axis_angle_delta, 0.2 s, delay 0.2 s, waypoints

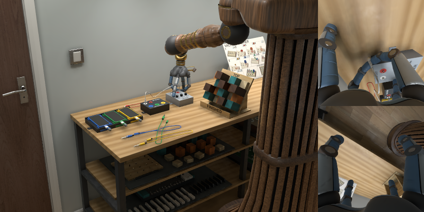R 411 -497 283, 0 0 -100, 0 100 0, 195, tips 0 -110 179, 109 0 179, 0 109 179, -109 0 179. L 807 162 28, -12 10 -99, -65 -76 0, 3, tips 0 12 162, 125 0 173, 1 -11 161, -132 0 168. Base. Camera -1331 1166 938, 85 -34 -39, -38 -93 -1

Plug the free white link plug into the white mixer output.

right position: 0.0 0.1 0.0; rotation: -0.76 -0.65 -0.01 0.1; thumb: 0.0 0.0 0.0; index: 0.0 0.0 0.0; middle: 0.0 0.0 0.0; ring: 0.0 0.0 0.0
left position: 0.1 -0.1 0.0; rotation: -0.65 -0.74 -0.13 0.4; gripper: 0.0; thumb: 0.0 -0.9 -0.7; index: -0.5 0.0 0.3; middle: -0.1 1.4 -1.1; ring: 0.8 0.0 0.5
base: 0.0 0.0 0.0
